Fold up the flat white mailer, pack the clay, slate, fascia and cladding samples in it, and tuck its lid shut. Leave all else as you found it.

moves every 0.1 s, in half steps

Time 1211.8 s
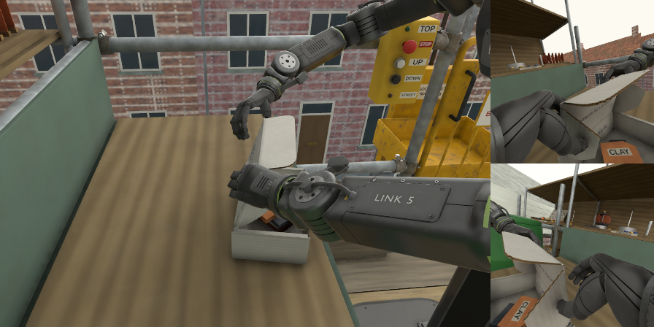C533 R510593418501577436417464457037t514515604i517565605m503564605r489565602l477567591e588549497 L511593370499577564584535459039t513486605i517434606m503435605r489435602l477433592e578535286

R533528501494502539500t501501501 L529528493506498540500t501498499i501502499
R525526502495502531500 L523526494505496532500
hold
Rt501499500 Lt499496500i500501500m500501500r500503500l500504500
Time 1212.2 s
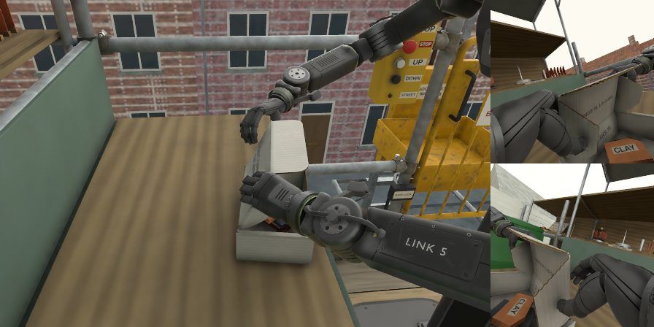C533 R514597419487574433424449458036t514516605i517565605m503564605r489565602l477567591e598560494 L514596370485574566577551461040t514485604i518432605m503435605r489435602l477433592e589550284

R502504502501502504500t500499500 Lt499492500i499504500m500502499
R502502500t500498500 Lt500489499i499507500m501504499
R502500500 Li499508500
Rt500499500 L504502499t501495499i500507500r500502500l500502500
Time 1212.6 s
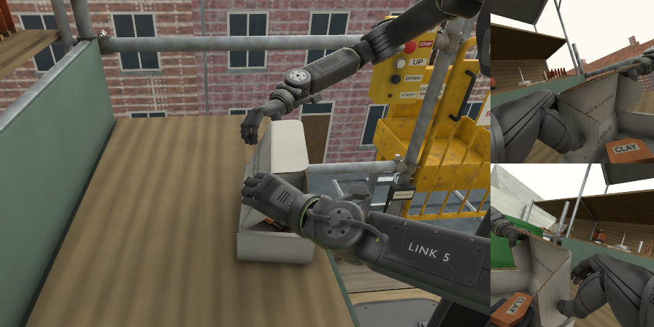C533 R514598419485573434425447459037t514515605i517565605m503564605r489565602l477567591e599560494 L514597369483573566576553462033t513479604i518431605m504436605r489438602l477437592e590552284

Rt500499500 Lt501499500i500505500m500502500
Rt499499500 Lt501501500i500504500l500501500
R505496493500502500500 L504500499t501502501i500503500m500501500
R506496485 L502500498t501502501
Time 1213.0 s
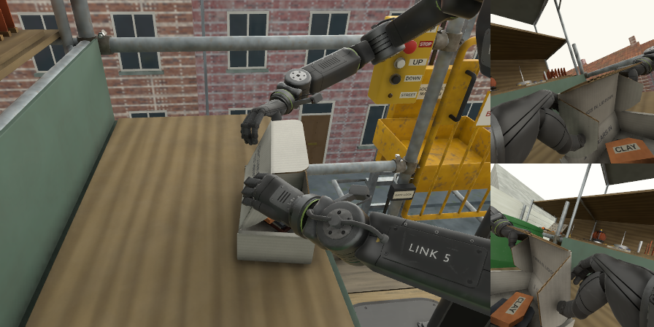C533 R514598419485573434425447459038t513514604i517565605m503564605r489565602l477567591e599560494 L514597369483573566576553462035t513481604i518431606m504436605r489440602l477438592e590552284

R509494480500504500500 L499498496
R511496478500506500500 L499496496t501502500i500503500
R511496480500510500500 L499496496
R513496482500512500500t503500500 Lt500501500
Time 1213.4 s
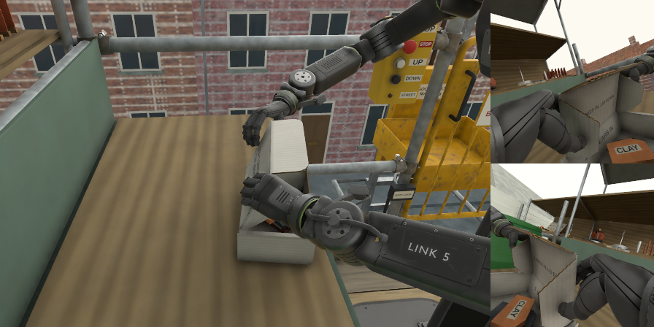C533 R515597416483573434424448461039t510514604i517565605m503564605r489565602l477567591e598559495 L514597369483573566576552462037t513483605i518431606m504436605r489440602l477438592e590551284

R512498488500510500500t504500500 Li500501500
R509498493
Rt505501500
hold
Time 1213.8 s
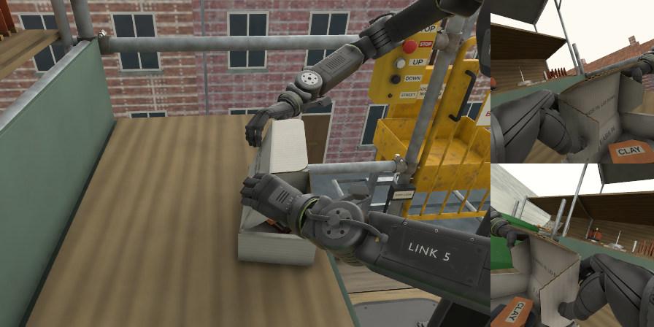C533 R516597415480574435422448465039t511513604i517565605m503564605r489565602l477567591e598557497 L514596369483573566576552462038t513484605i518432606m504437605r489440602l477438592e590551284

hold
Rt505501501
hold
R504498497498500502500 L504500499500500502500
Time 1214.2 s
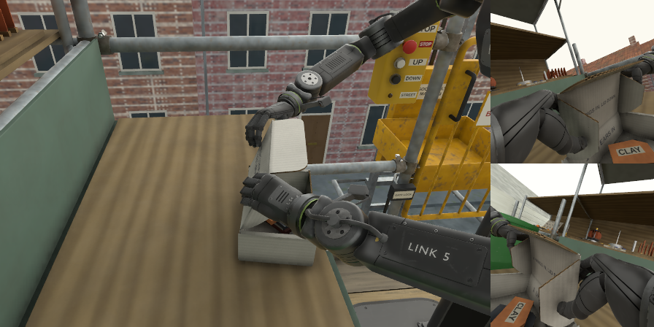C533 R516597415480573435422448465039t512514605i517565605m503564605r489565602l477567591e598557497 L514596369483573566576552462038t513484605i518432606m504437605r489440602l477438592e590551283

R506500497499500504500 L506504499501500504500
R509504495499500508500t504501500 L510506498501500508500
R513508494502500512500 L514510496502500512500
R517512495502500516500 L516514496501500518500
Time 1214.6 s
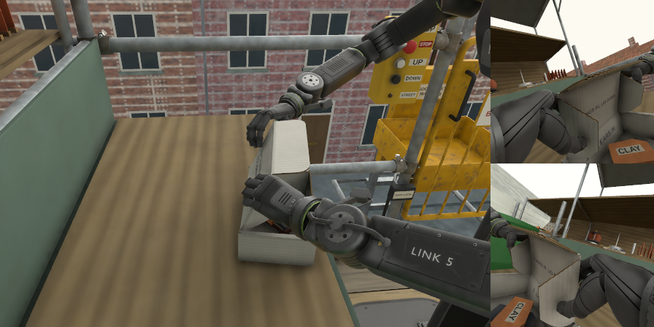C533 R517597414477573435424445465038t513514605i517565605m503564605r489565602l477567591e601560495 L515597369481572566574555462038t513484605i518431606m504437605r489440602l477438592e592553284

R519516495501500520500 L517520493501500522500
R522520497501500522500 L519524493502500524500
R520524497502502524500 L519526493504500524500
R520524497502502526500e558558443 L517528491504500524500
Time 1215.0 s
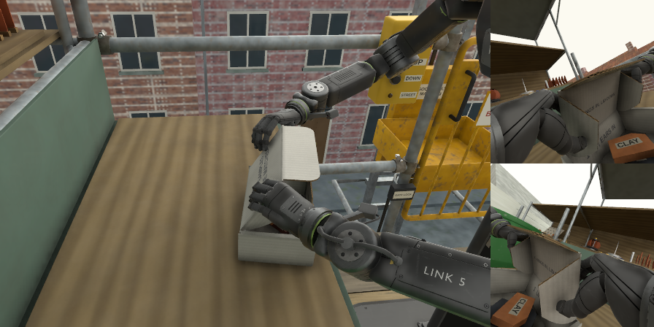C533 R520600414469570436431437464038t514514605i517565605m503564605r489565602l477567591e610569489 L517600368472569567567564462039t513484605i518431606m504436605r489440602l477438592e598561285

R516524498502502524500e552552441 L515528492502500524500
R514522498503500522500t501500499e544544445 L513524494501498522500t501499500i499503500
R510518498502500516500e533534454 L511520494500498516500
R508512499502500512500e521522466 L507514495502498512500t501498500
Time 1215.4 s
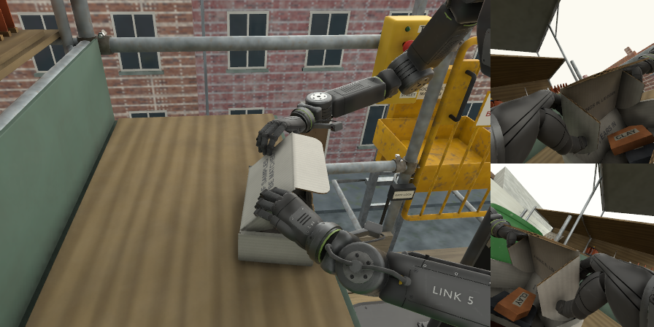C533 R521603414461567436439430464038t515514604i517565605m503564605r489565602l477567591e618577480 L519604367464564568559572463039t513484605i518431606m504435605r489440602l477438592e604568289

Rt499500500 L504508497501500506500
L502506498
R502502500i500499500
Lt500499500
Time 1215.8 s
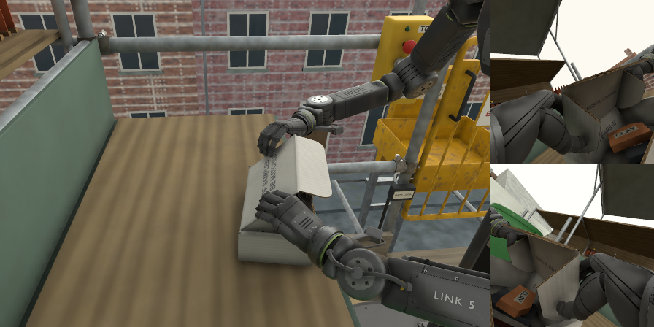C533 R522604414459565437442428463039t513513604i517565605m503564605r489565602l477567591e619578478 L519605367462563568556574463038t514484605i517431606m504435605r489440602l477438592e605569290

Rt500501501
hold
R502498502t500498501i500502501m500503501r500503500l500503500 Lt500500499i500502500
R503488520t500494500i501506500m500506500r500506500 L497504490504510499500
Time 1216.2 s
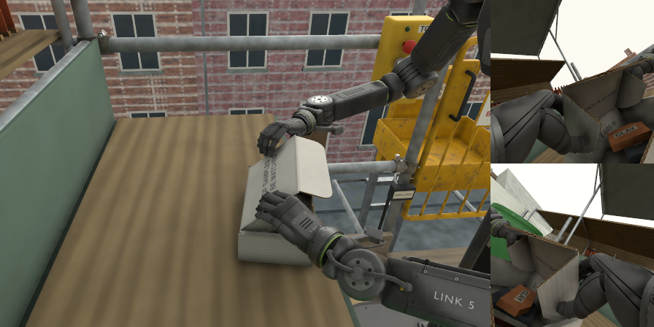C533 R522604414459565437442428463040t513513605i517566605m503565605r489566602l477568591e619578478 L519605367462563568556574463038t513484605i517431606m504435605r489440602l477438592e605569290

R507474543500500498500t500494500i500505500 L491506481510518498500
R509458547501494482500t500494500 L489512479510520498500t500497500i500504499m500503499
R513446534502488461500t500498500l500501501 L494514485t500492499i500506499
R517440516503480443500t500500499 L499516492t500491499m500504499
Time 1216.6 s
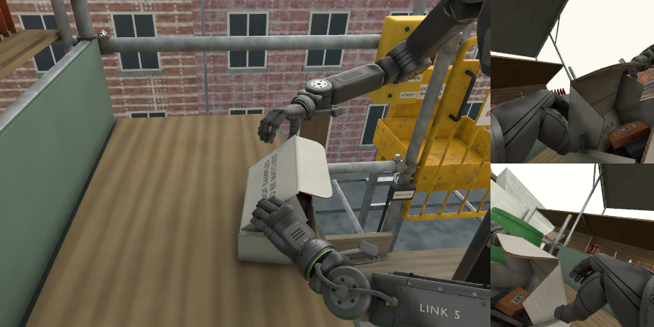C533 R524598420470570436435436460051t513507605i517571605m503570605r489571602l477571592e617570489 L518606364469559574553576462035t513481604i517431605m504435605r489440602l477438592e600566290

R519440505504478433500l500502500 L501516496t500495500m500503500
R521442503505478428500t500501500 L502514498t500499500i500504500
R521444503507480426500 Lt500502500i500503500m500502500
R521444503507480426500 Lt500503500
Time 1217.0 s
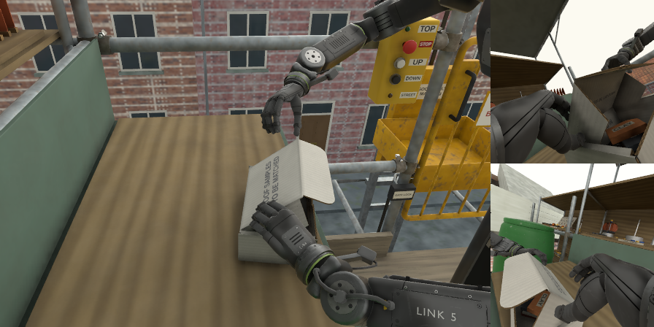C533 R527590420503577436422462451050t513508605i517571605m503570605r489571602l477572592e600547504 L517608364470559575553576462033t512478604i518432605m504435605r489440602l477438592e600567291

R520444499507480428500 Lt500504501i500502500
R524446484510488444500
R527450465515498463500 Lm500502500
R527464449519512493500 Lt500503500i500502500
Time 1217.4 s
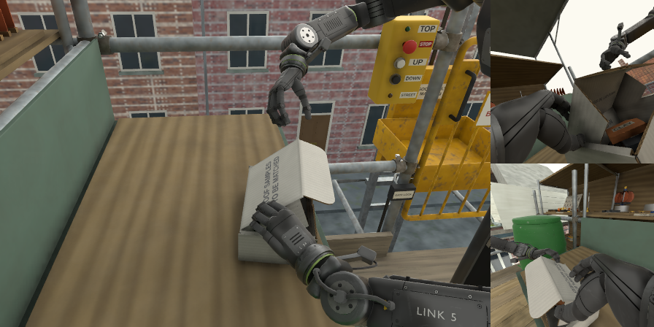C533 R533580418534574443418494444050t513508605i517571605m503570605r489571602l477573592e593539504 L517608364470559575553576462034t512480604i518431605m504435606r489440602l477438592e600567291

R527476441521524519500
R526484435520530539500 Lt500504500
R528486431519530548500
R527486427518532552500e507582467
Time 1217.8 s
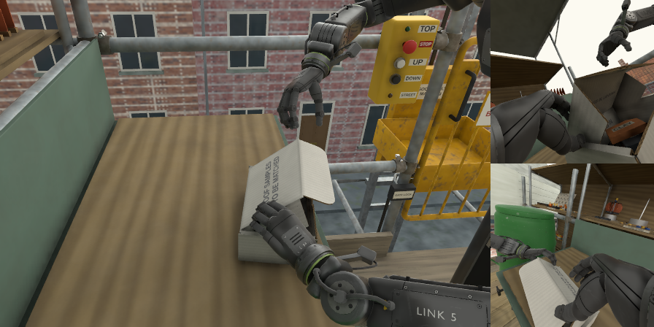C533 R536579409514585449412487454050t513508605i517571605m503570605r489571602l477573592e592538504 L517608364470559575553576462035t512480603i518431605m504435606r489440602l477438592e600567291

R523486424521536556500
R520486422521540559500
R520486422522544561500
R522488420522544563500
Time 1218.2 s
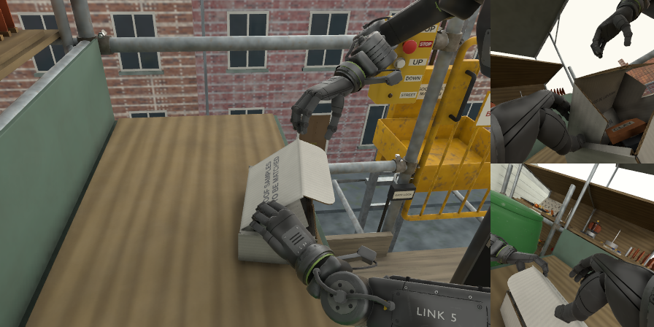C533 R539577395472588462413460470050t513508605i517571605m503570605r489571602l477573592e593559493 L517608364470559575553576462035t512480603i518431605m504435606r489440602l477438592e600567291

R526492417524544563500e543646342
R525502413523542559500e573634327
R521528410519532544500e598610333
R513556413514522528500e592576360
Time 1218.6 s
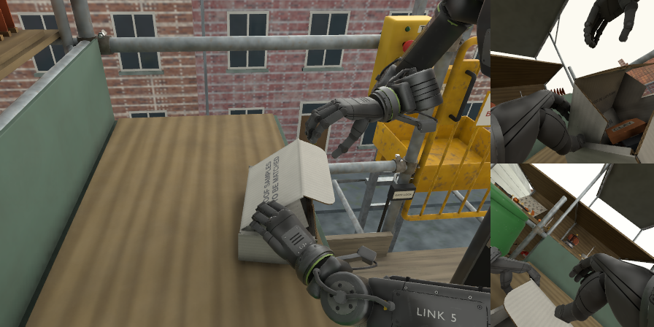C533 R541579382440578481424437483050t513508605i517571605m503570605r489571602l477573592e603581467 L518608364470559575553576462035t512480603i518431605m504435606r489440602l477438592e600567291

R502574433e563542407
R495572454505504507500
R494552477
hold
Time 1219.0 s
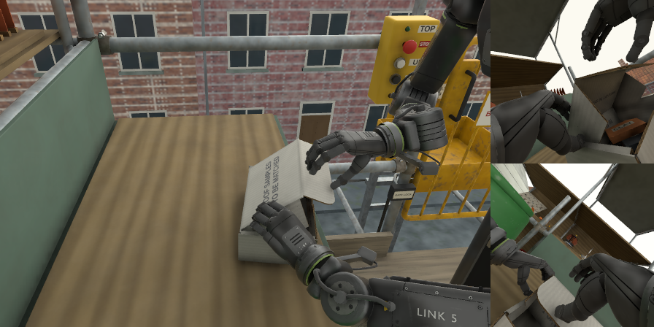C533 R540589374436575486426434483050t513508605i517571605m503570605r489571602l477573592e611587455 L518608364470559575553576462035t512481603i518431605m504435606r489440602l477438592e600567291

hold
hold
hold
hold
R500500502
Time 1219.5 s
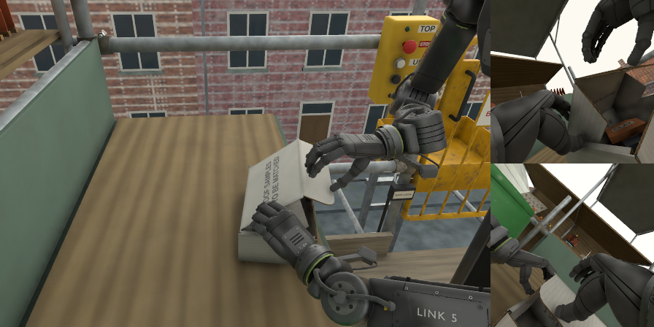C533 R540590374436576485426434483050t513508605i517571605m503570605r489571602l477573592e611587454 L518608364470559575553576462035t512480603i518431605m504435606r489440602l477438592e600567291

R501500504
R499500506
hold
Rt500499499
